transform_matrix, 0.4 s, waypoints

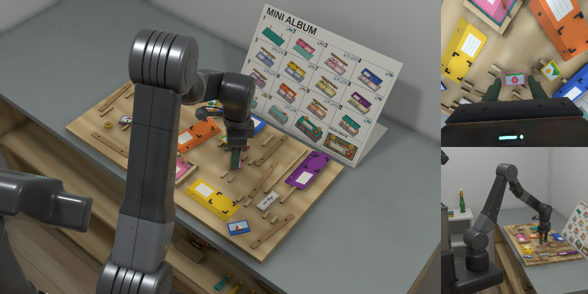R 546 -32 54, -1 3 -100, 92 39 0, 58. Camera -380 -340 1145, 63 24 -74, 35 -94 0
matrix: -0.385 0.923 -0.010 0.546 0.922 0.385 0.032 -0.032 0.033 0.003 -0.999 0.054; gripper: 0.058

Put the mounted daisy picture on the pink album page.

matrix: -0.385 0.923 -0.013 0.546 0.922 0.385 0.036 -0.032 0.038 0.002 -0.999 0.036
